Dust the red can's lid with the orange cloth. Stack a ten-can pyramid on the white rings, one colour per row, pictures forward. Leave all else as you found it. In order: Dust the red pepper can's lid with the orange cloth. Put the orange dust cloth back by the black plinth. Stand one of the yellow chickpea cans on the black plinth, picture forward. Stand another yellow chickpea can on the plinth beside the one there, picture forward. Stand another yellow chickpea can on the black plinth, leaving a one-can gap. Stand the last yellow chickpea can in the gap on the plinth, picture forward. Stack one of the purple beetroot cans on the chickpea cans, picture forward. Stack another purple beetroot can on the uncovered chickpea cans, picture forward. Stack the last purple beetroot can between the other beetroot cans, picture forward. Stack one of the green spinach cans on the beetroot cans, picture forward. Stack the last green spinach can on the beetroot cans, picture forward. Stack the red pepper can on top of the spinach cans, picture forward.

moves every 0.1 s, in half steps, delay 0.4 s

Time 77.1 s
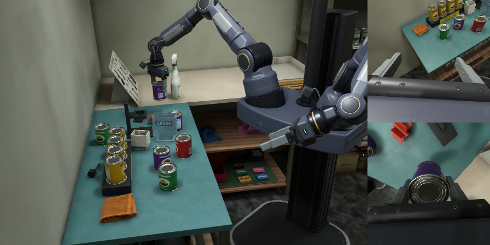C527 R461657661500600500430500572067e525558648 L552622456417551524540524588110e639530468

R490482436500540500500
R488486434500540500500
R490486435500540500500
R491488433499540502500
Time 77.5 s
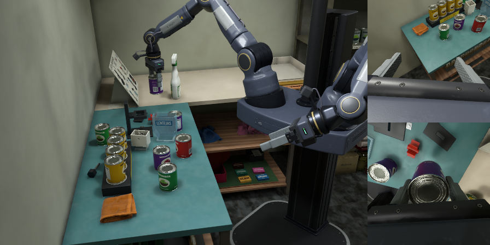C527 R459647649500600500452500588067e526548640 L552623456417551524540524588110e639530468

R491488433499540502500
R490488435500540500500
R488488434500540500500
R490488436500540500500
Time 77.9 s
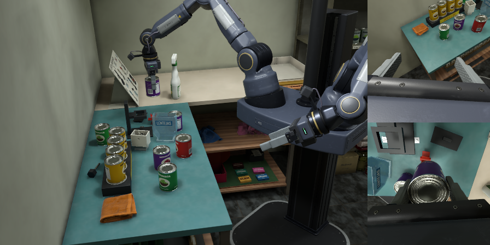C527 R456644635500600500480500598067e523545634 L552623456417551524540524588110e639530468

R488486434500540500500
R489486432500540500500
R489488432499540502500
R490488435499540502500
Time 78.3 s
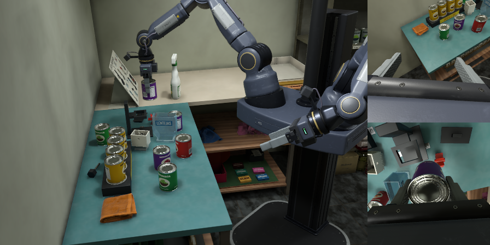C527 R453643621500600500509500600067e520543628 L552623456417551524540524588110e639530468

R490488435500540500500
R490488435500540500500
R490488435500540500500
R491488433500540500500
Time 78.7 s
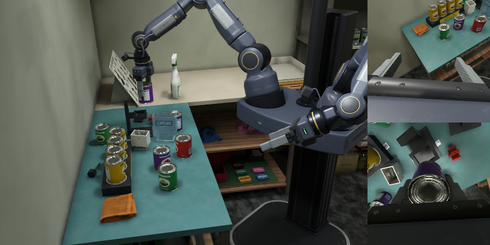C527 R450641607500600500538500593067e516542623 L552623456417551524540524588110e639530468

R490488435500540500500
R488488434499540502500
R488488434499540502500
R490488435500540500500
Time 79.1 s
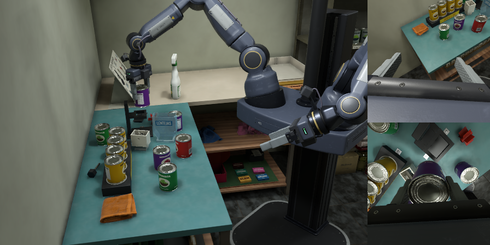C527 R448639593500600500563499578067e513542617 L552623456417551524540524588110e639530468

R488488434500540500500
R484492433500540500500
R477498429500540500500
R463506427499538502500
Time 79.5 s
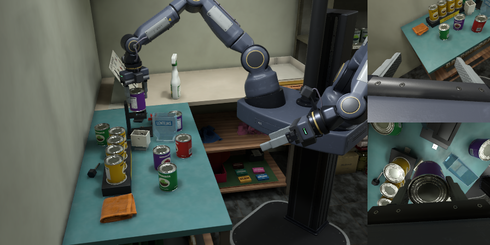C527 R445638579500600500583500556067e509544610 L552623456417551524540524588110e639530468

R449516425499536502500
R442528437499526502500
R442534458500516500500e451576462
R454528480e462566480
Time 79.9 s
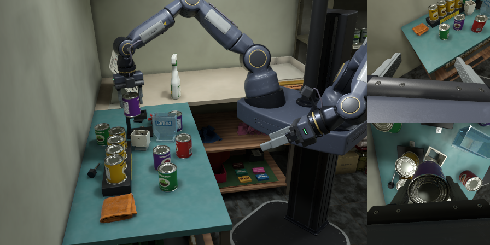C527 R440638564501600500595499531067e503547602 L552623456417551524540524588110e639530468

R469520493
R486506498499500502500
hold
hold
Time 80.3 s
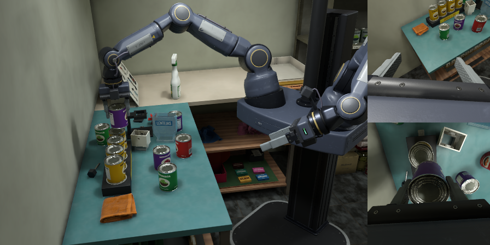C527 R428644553501600500599499514067e493559591 L552623456417551524540524588110e639530468

hold
hold
hold
R502504501
R502512501
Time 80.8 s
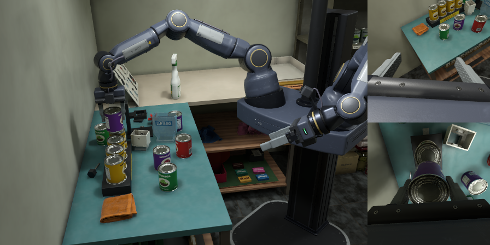C527 R425646552500600500599500514067e490565590 L552623456417551524540524588110e639530468

R504520501
R504520501
R504520501
R502516501500502500516
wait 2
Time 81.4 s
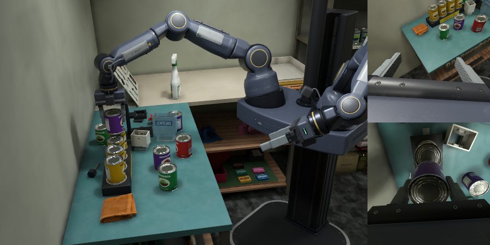C527 R425649552500600500599500514067e490566589 L552623456417551524540524588110e639530468

hold
R503500497
R506496487
R507490471
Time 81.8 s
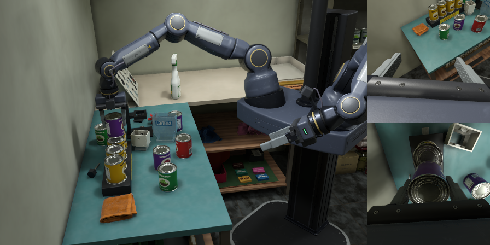C527 R425652552500600500599500513071e489567589 L552622456417551524540524588110e639530468

R509480448
R514476433500498500500
R522480433502494501500
R530488446506488502500
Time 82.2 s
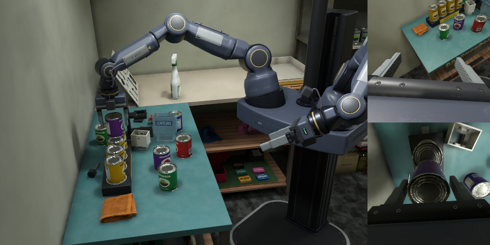C527 R425653551500600500599500513083e489568589 L552623456417551524540524588110e639530468

R541500466512480503500
R547508481515472505500
R552514493517468505500
R555518497519466506500
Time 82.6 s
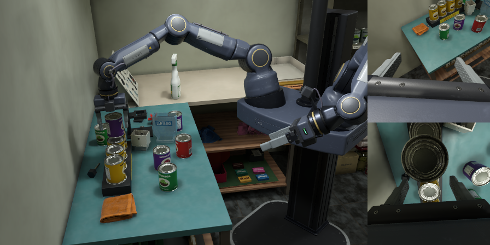C527 R428649539500600501599500515083e489568582 L552623456417551524540524588110e639530468

R556518502519466508500
R555520504518466510500
R552520507517466511500
R553520503517464511500
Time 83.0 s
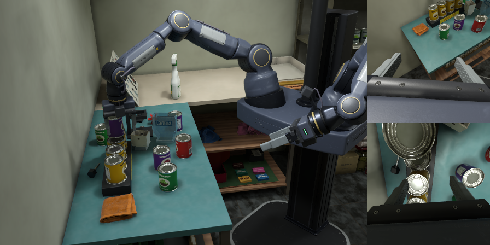C527 R437651533496599511595500532083e492563578 L552623456417551524540524588110e639530468

R553518503517464513500
R553520503515466513500
R551520503513466514500
R551520503513468514500
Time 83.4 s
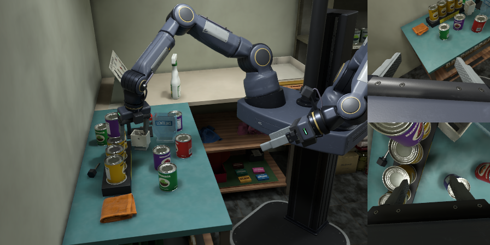C527 R448655534486597522584500555083e495557575 L552623456417551524540524588110e639530468

R556520502511474512500
R558522501508480509500
R550518500
R537514501501496502500
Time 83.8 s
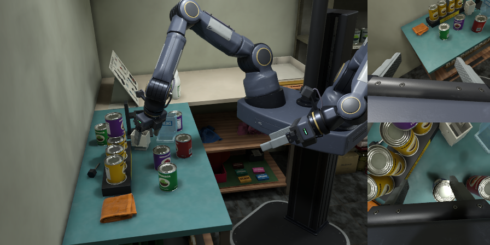C527 R458660534470592526567501574083e500552571 L552623456417551524540524588110e639530468

R520506502
hold
hold
hold
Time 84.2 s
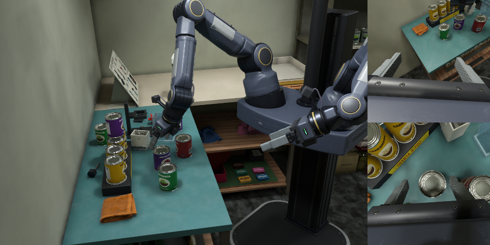C527 R469664534460588527555500583083e503550566 L552623456417551524540524588110e639530468

hold
hold
R499500502
hold
hold
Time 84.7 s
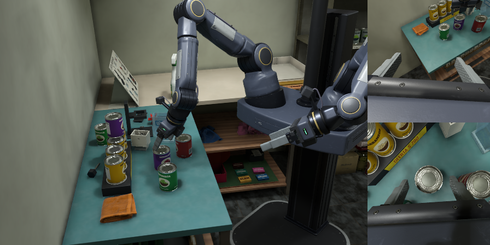C527 R472665534459587527555500584083e503550565 L552623456417551524540524588110e639530468

R501498502
hold
R501500502
R496508505
R491520508
R486536511
R486548513
R489552509
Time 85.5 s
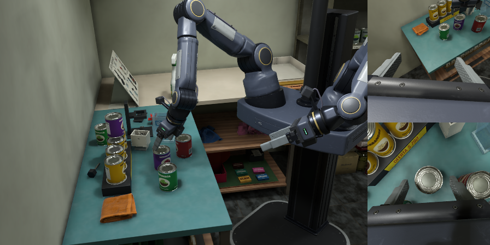C527 R472665534460587527555500584083e503550565 L552623456417551524540524588110e639530468

R496550505
R502542501
R502528501
R502512501498500499500
